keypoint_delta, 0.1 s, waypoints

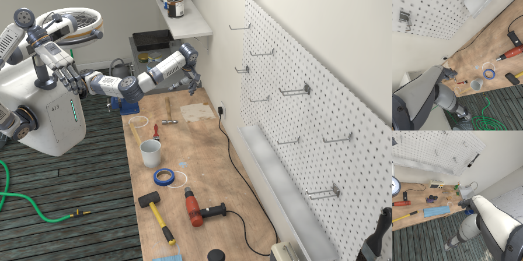R -422 621 1092, 0 100 0, 85 0 -53, 96, tips 15 -12 123, 21 106 124, 4 106 125, -13 107 122, -28 104 102. L -85 878 1459, -61 78 13, -72 -48 -51, 96, tips 15 12 123, 21 -106 124, 4 -106 125, -13 -107 122, -28 -104 102. Camera 1481, -2 60 80, 100 3 0

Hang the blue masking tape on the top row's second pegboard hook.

R500500500 L499508504503502496499498504t500500500
